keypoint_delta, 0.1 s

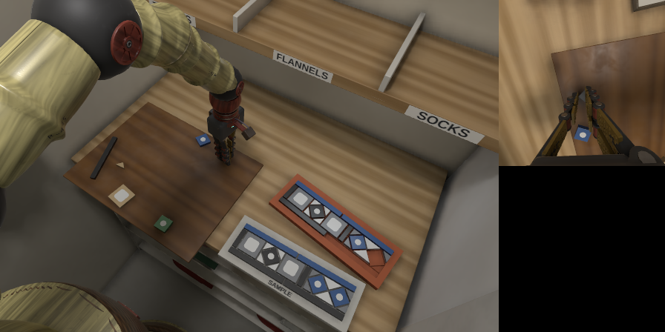R -38 811 586, 0 100 0, -65 0 -76, 15. Base. Camera 845, 3 83 56, 100 -3 0

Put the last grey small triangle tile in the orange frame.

R501500499497501497503501503
